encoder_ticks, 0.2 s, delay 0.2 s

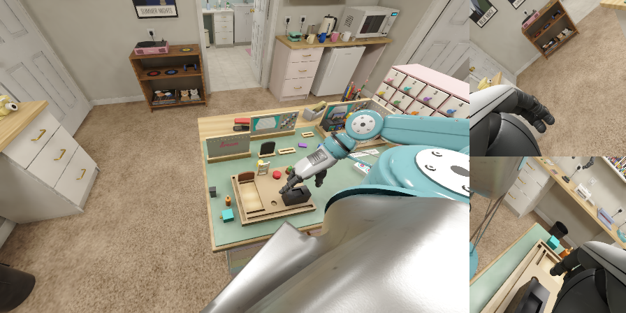R joints 92 129 -107 136 112 -53 -68, 200 -382 100, 0 0 -100, 51 86 0, 71, tips 15 -12 123, 15 104 124, 7 44 75. L joints 114 85 -104 133 74 -58 33, 418 299 196, 0 -1 -100, -94 35 -1, 60, tips 15 -9 125, 24 -84 125, 7 -84 125. Torso joints 317. Base. Head -42 47. Camera 124 -53 532, 50 -46 -73, -67 -74 0
3091,3513,826,3595,3325,1442,1277,71,15,-12,123,15,104,124,7,44,75,3341,3015,860,3560,2888,1389,2422,60,15,-9,125,24,-84,125,7,-84,125,317,0,0,2048,1569,2584

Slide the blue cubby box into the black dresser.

3090,3556,853,3593,3324,1462,1360,49,15,3,124,15,88,125,7,44,75,3342,3015,860,3561,2889,1388,2422,59,15,-10,125,24,-84,125,7,-83,125,317,0,0,2048,1568,2584
